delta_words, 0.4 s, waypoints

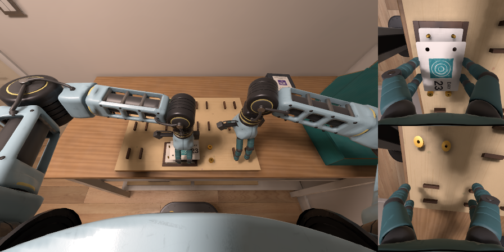R 173 450 237, 0 100 0, -14 0 99, 112, tips 19 -65 131, 19 65 131, -19 66 131, -19 -66 131. L -18 474 212, 0 100 0, -1 0 100, 72, tips 19 44 131, 19 -44 131, -19 -44 131, -19 45 132. Base. Head 0 56. Camera 534, 0 83 56, 100 0 0

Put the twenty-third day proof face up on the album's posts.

R right 0 tipaway 0t500499500i500500500m500500500r500500500 L left 14 down 4 near 1 cw 1 close 15t500492500i500513500m500511500r500488500 B500500500
